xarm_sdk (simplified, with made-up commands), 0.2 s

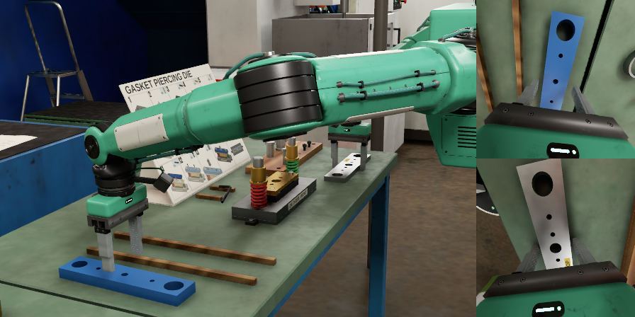R 433 -343 14, 0 0 -100, 100 -1 0, 69. L 599 505 57, 0 -1 -100, 4 100 -1, 70. Base. Camera -46 1349 513, 42 -87 -26, -90 -43 -3
right.set_servo_cartesian([432.5, -343.4, 13.8, 180.0, 0.1, 89.7])
right.set_gripper_position(537)
left.set_servo_cartesian([599.2, 505.1, 57.1, -179.2, -0.2, 177.5])
left.set_gripper_position(540)
base.move(0.0, 0.0, 0.0)

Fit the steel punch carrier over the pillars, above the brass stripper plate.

right.set_servo_cartesian([432.5, -343.0, 14.1, 179.9, 0.1, 89.7])
right.set_gripper_position(228)
left.set_servo_cartesian([599.3, 505.1, 57.2, -179.2, -0.2, 177.5])
